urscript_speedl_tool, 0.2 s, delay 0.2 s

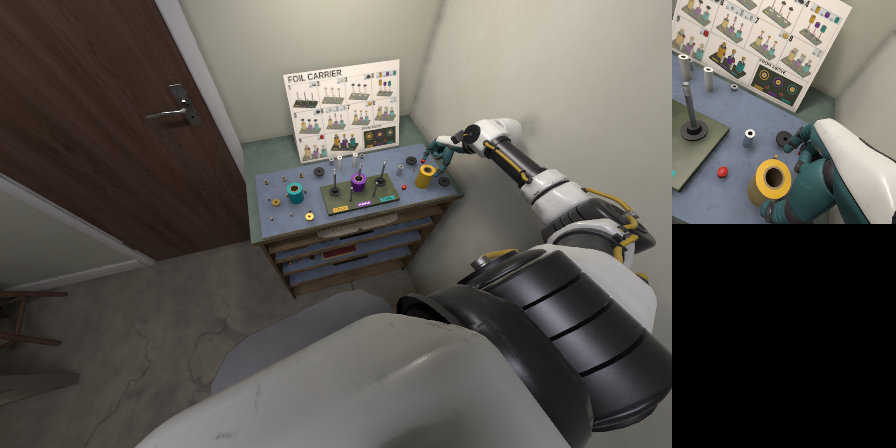R 321 566 575, -24 97 -7, -26 0 97, 44, tips 15 7 124, 15 87 125, 7 44 74, -10 41 66, -21 40 59. Base. Camera 672, 0 86 52, 100 0 0

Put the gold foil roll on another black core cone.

speedl(in_tool([0.001, 0.001, 0.008, 0.00, 0.00, 0.00]), a=5)
rq_move(137)
set_thumb([0.000, 0.000, 0.000])
set_index([0.000, 0.000, 0.000])
set_middle([0.000, 0.000, 0.000])
set_ring([0.000, 0.000, 0.000])
set_little([0.000, 0.000, 0.000])
set_base([0.000, 0.000, 0.00])
